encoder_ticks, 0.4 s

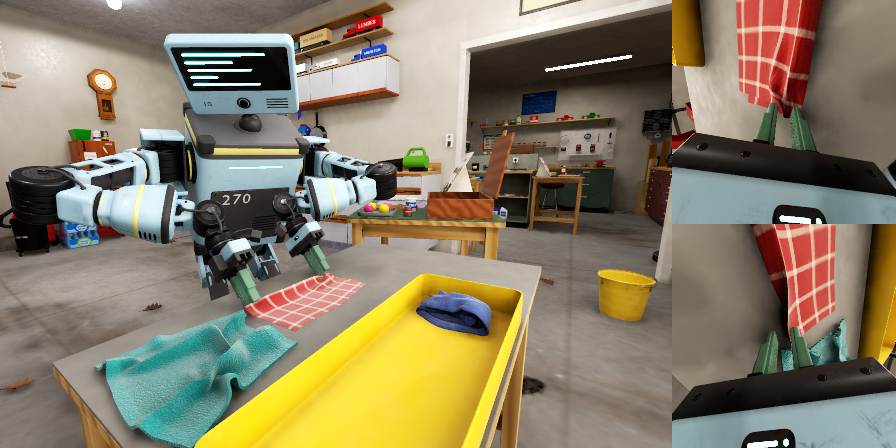R joints 110 49 -100 126 34 -62 -19, 517 -151 22, 57 22 -79, 74 28 61, 19. L joints 114 16 -107 125 41 -106 42, 436 75 23, 58 22 -78, -73 -28 -62, 19. Torso joints 294. Base. Camera 1165 -348 302, -83 54 -18, 55 84 -2
3303,2610,908,3477,2437,1344,1829,19,3343,2234,826,3475,2519,841,2520,19,294,0,0,2048

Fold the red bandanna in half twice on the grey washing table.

3363,2609,923,3499,2615,1276,1803,26,3400,2238,860,3490,2671,906,2501,27,294,0,0,2048
